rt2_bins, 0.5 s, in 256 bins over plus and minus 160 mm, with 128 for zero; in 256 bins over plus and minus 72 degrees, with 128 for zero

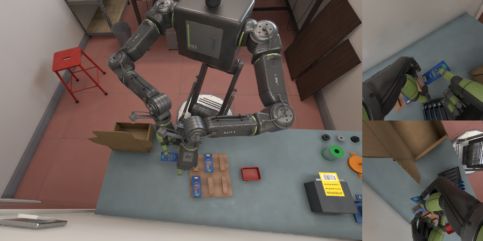R 568 59 131, 68 54 -51, -34 -38 -86, 0, tips 15 41 124, 16 52 125, 7 45 63, -10 43 56, -22 42 51. L 556 119 114, -18 -33 -93, -88 -37 31, 29, tips 16 -16 107, 16 -78 107, 6 -44 74, -10 -40 66, -22 -39 59. Base. Camera 691 263 813, -37 -29 -88, -48 87 -8

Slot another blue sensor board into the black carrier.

0 104 128 125 139 154 95 255 128 128 128 128 128 128 128 128 128 128 128 128 128 128 128 122 160 125 140 116 83 177 128 128 128 128 128 128 128 128 128 128 128 128 128 128 128 128 128 128
